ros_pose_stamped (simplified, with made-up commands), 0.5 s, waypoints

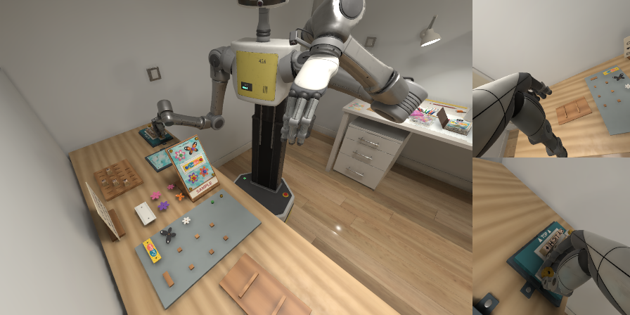R 371 -543 48, 1 1 -100, -11 -99 -1, 17, tips 16 33 134, 26 66 135, 7 66 135, -11 46 60. L 593 357 473, 0 0 -100, -100 0 0, 104, tips 9 10 133, 25 -112 135, 7 -113 135, -11 -113 131. Base. Camera 1015 461 712, -65 -43 -63, -53 85 -4
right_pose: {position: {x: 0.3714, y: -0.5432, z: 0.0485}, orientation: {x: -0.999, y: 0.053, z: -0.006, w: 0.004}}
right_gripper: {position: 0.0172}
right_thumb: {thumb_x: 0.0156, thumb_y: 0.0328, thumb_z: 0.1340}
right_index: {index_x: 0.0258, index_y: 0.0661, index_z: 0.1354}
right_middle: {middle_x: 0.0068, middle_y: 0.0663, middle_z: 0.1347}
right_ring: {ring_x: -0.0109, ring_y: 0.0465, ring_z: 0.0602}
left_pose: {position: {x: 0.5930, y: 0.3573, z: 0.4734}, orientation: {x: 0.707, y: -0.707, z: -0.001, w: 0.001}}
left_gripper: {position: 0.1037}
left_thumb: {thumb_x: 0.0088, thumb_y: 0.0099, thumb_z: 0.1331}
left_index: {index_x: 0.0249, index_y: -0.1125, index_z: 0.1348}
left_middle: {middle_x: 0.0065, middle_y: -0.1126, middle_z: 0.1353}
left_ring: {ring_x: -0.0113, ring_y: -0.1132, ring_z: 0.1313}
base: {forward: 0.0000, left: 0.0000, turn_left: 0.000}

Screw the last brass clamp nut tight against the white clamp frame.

right_pose: {position: {x: 0.3738, y: -0.5425, z: 0.0497}, orientation: {x: -0.899, y: 0.439, z: 0.000, w: -0.001}}
right_gripper: {position: 0.0192}
right_thumb: {thumb_x: 0.0154, thumb_y: 0.0312, thumb_z: 0.1342}
right_index: {index_x: 0.0257, index_y: 0.0664, index_z: 0.1348}
right_middle: {middle_x: 0.0068, middle_y: 0.0672, middle_z: 0.1347}
right_ring: {ring_x: -0.0109, ring_y: 0.0464, ring_z: 0.0601}
left_pose: {position: {x: 0.5941, y: 0.3572, z: 0.4729}, orientation: {x: 0.707, y: -0.707, z: -0.001, w: 0.001}}
